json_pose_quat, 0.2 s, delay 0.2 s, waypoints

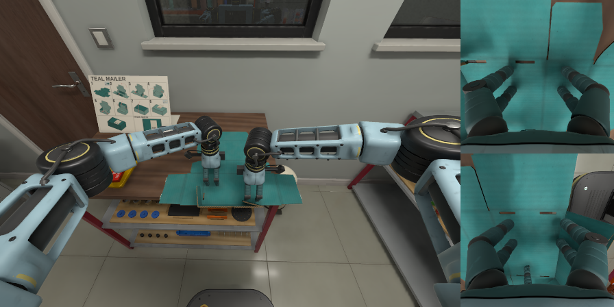R 453 -73 786, 6 0 -100, -100 1 -6, 69, tips 19 -43 131, 19 43 131, -19 40 131, -19 -43 131. L 528 68 765, 0 0 -100, 100 0 0, 70, tips 19 43 129, 19 -43 129, -19 -43 129, -19 43 129. Base. Head 0 46. Camera 131 0 1293, 70 0 -72, 0 -100 0
{"right": {"position": [0.453, -0.073, 0.786], "rotation": [0.019, -0.704, 0.709, -0.022], "gripper": 0.069, "thumb": [0.019, -0.043, 0.131], "index": [0.019, 0.043, 0.131], "middle": [-0.019, 0.040, 0.131], "ring": [-0.019, -0.043, 0.131]}, "left": {"position": [0.528, 0.068, 0.765], "rotation": [0.001, -0.708, -0.706, 0.000], "gripper": 0.070, "thumb": [0.019, 0.043, 0.129], "index": [0.019, -0.043, 0.129], "middle": [-0.019, -0.043, 0.129], "ring": [-0.019, 0.043, 0.129]}, "base": [0.000, 0.000, 0.000], "head": [0.002, 0.801]}

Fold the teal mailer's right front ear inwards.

{"right": {"position": [0.474, -0.075, 0.811], "rotation": [0.019, -0.704, 0.709, -0.020], "index": [0.019, 0.044, 0.131], "middle": [-0.019, 0.044, 0.131]}, "left": {"position": [0.529, 0.069, 0.757], "rotation": [0.001, -0.707, -0.707, -0.001], "thumb": [0.019, 0.045, 0.130], "index": [0.019, -0.042, 0.130], "middle": [-0.019, -0.041, 0.129], "ring": [-0.019, 0.045, 0.130]}, "base": [0.000, 0.000, 0.001], "head": [0.019, 0.817]}
